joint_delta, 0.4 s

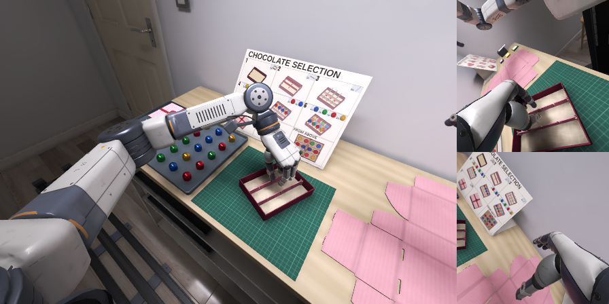R joints 112 72 -77 117 -95 91 -136, 476 -319 271, 0 0 -100, 100 0 0, 96, tips 15 -12 123, 21 106 124, 4 106 125, -13 107 122, -28 104 102. L joints 74 21 -70 85 112 -83 -63, 474 -23 64, -6 -7 -100, 57 81 -10, 4, tips 15 -33 125, 15 -60 126, 6 -44 74, -10 -40 66, -22 -39 60. Torso joints 570. Base. Head 15 44. Camera 129 21 483, 69 19 -70, 26 -96 0

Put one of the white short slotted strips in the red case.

R499501500501499499500500 L491633530561481544586500t500500500i500500500m500500500r500500500l500500500 B500500500
